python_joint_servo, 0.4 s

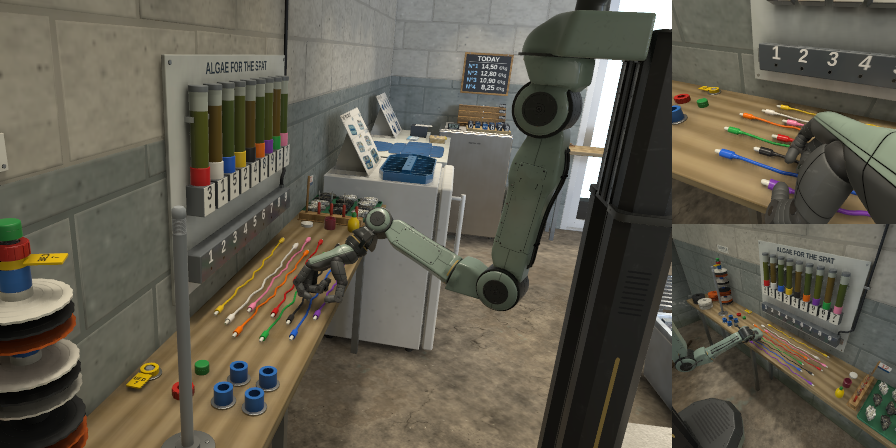R joints 21 -1 110 37 -80 -7, 543 -1 787, 1 51 -86, 100 -1 0, 17, tips 22 31 129, 23 82 130, 8 52 89, -13 48 80. Torso joints 593. Camera 252 1183 1400, 20 -93 -31, -97 -23 5
arm.servo_j([0.375, -0.022, 1.923, 0.651, -1.397, -0.130])
arm.gripper.move(0.017)
arm.move_thumb(0.022, 0.031, 0.129)
arm.move_index(0.023, 0.082, 0.130)
arm.move_middle(0.008, 0.052, 0.089)
arm.move_ring(-0.013, 0.048, 0.080)
torso.move(0.593)

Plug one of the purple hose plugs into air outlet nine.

arm.servo_j([0.376, -0.046, 1.853, 0.664, -1.322, -0.178])
arm.gripper.move(0.009)
arm.move_thumb(0.022, 0.036, 0.129)
arm.move_index(0.024, 0.075, 0.131)
arm.move_middle(0.008, 0.053, 0.089)
arm.move_ring(-0.013, 0.049, 0.080)
